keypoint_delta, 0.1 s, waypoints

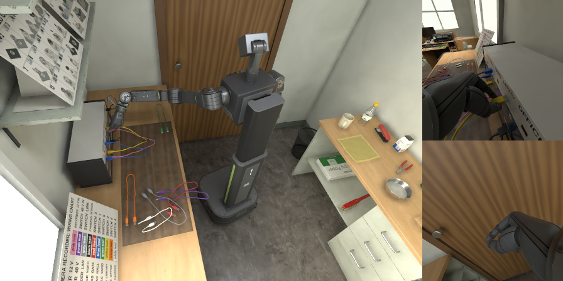R 202 1081 1565, -92 37 13, 18 12 98, 0, tips 10 36 103, 16 43 105, 5 36 58, -8 35 51, -18 33 46. L -513 1084 986, -58 80 -15, -27 -2 96, 3, tips 13 -27 104, 13 -48 106, 5 -37 53, -8 -36 47, -18 -35 43. Base. Camera 1282, 6 76 65, 100 -8 0

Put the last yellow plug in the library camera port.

R501501499499498502499498502t501504499i501497499m500500500r500500500l500500501 L496500499502499494499499503t505475489i505526487m500500500r500500500l501501501 B500500500
